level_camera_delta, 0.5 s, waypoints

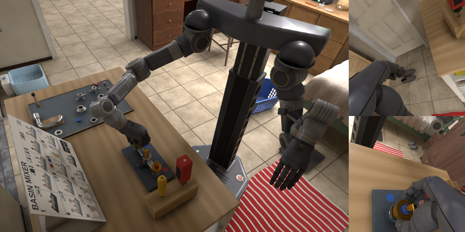R -123 782 638, 1 100 0, 100 -1 1, 34, tips 15 21 125, 24 71 126, 6 69 126, -10 40 65, -22 39 59. L 393 677 442, 0 100 0, 62 0 78, 96, tips 15 12 123, 21 -106 124, 4 -106 125, -13 -107 122, -28 -104 102. Base. Camera 1693, 3 70 72, 100 -4 0

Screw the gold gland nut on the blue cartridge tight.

R499501501501557500483t502523494i499488497m500488496r500500495l501501496 L500500500500500500500
